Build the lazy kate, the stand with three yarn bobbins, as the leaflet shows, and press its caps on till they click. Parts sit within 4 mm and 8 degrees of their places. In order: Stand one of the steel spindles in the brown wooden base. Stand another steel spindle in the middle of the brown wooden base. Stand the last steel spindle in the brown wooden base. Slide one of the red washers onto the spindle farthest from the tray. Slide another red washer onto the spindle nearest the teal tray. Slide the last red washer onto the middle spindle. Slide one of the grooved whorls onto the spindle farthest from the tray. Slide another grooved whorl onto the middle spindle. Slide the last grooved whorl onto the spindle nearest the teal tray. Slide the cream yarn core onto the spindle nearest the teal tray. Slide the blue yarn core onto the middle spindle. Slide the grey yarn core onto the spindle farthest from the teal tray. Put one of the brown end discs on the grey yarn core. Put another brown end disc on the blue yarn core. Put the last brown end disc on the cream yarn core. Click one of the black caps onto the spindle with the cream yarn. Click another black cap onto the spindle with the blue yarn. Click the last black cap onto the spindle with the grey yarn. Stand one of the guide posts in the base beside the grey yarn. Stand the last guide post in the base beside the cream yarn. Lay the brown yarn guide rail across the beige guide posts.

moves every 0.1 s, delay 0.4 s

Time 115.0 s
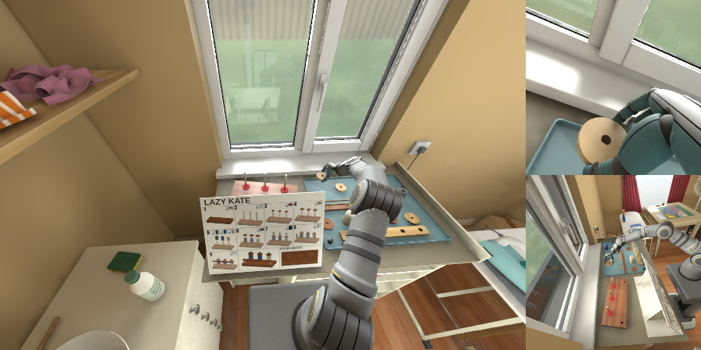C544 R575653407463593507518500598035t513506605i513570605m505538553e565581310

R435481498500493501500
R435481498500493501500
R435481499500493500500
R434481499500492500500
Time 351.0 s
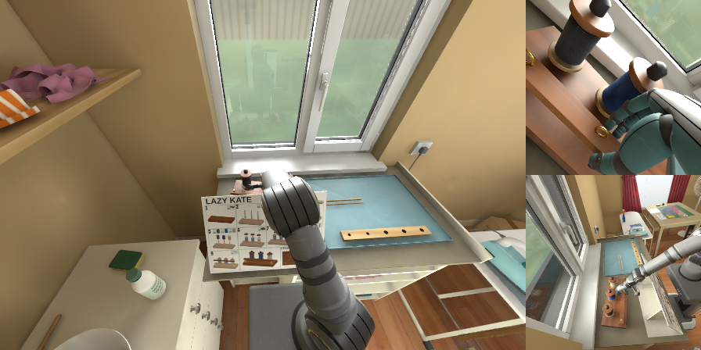C544 R505657386497600492509509599030t513517605i518560606m503561605e513563300

R500479501
R500467501
R501460500
R501451499
R500445496t500499500i500502500m500502500
R499445485t500493500i500508500m500507500
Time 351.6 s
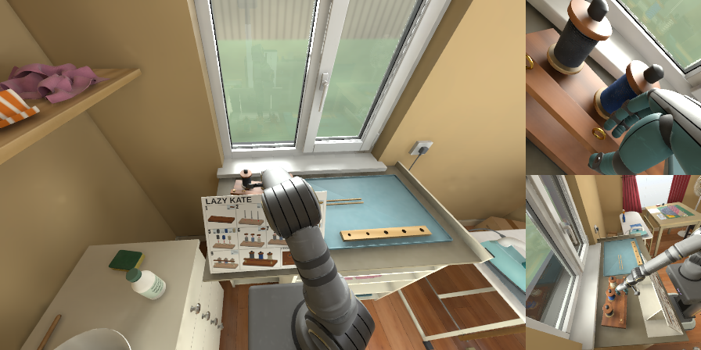C544 R505655386497600492508509599030t513518605i518560606m504561605e513562299

R498452473t500488500i500513500m500513500
R498465466t500487500i500513500m500513500
R498477468
R499489479
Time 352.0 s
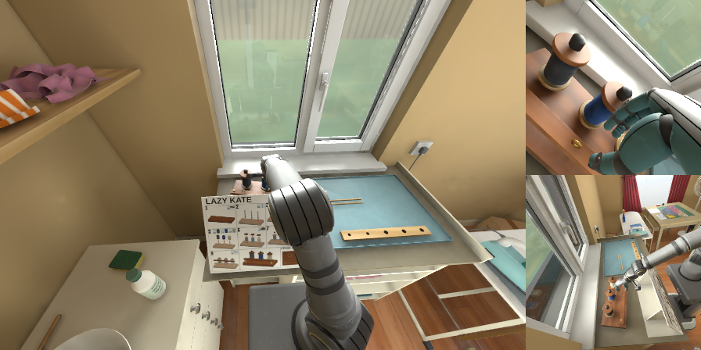C544 R505640385497600492508508599031t513517605i518560606m504561605e516557293

R500495490
hold
hold
hold
